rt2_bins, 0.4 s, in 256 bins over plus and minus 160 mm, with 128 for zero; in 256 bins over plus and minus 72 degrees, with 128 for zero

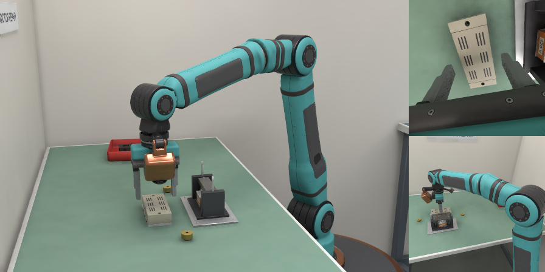R 615 411 921, 0 0 -100, -100 -9 0, 76. Camera 649 1530 1359, -13 -96 -26, -99 14 0

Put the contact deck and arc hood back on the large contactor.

0 128 128 101 128 128 128 79
